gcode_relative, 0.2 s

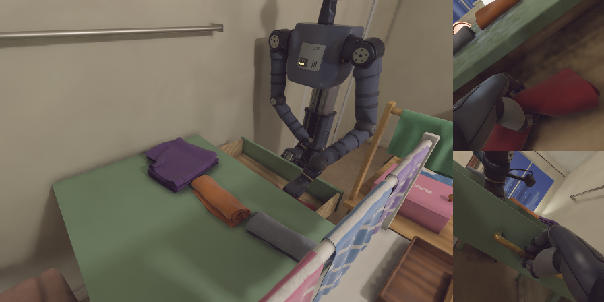R 257 82 704, 69 9 -72, 72 2 69, 0, tips 16 40 123, 21 50 125, 5 45 122, -11 48 119, -28 54 109. L 457 225 691, 6 -14 -99, -100 6 -7, 25, tips 16 -28 125, 21 -68 126, 4 -67 126, -13 -62 121, -28 -64 110. Base. Camera 1198 646 1441, -56 -64 -53, -76 65 3

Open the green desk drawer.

T2 G91 G1 X8.1 Y0.7 Z-0.4 A0.0 B0.0 C-0.3 S21.4
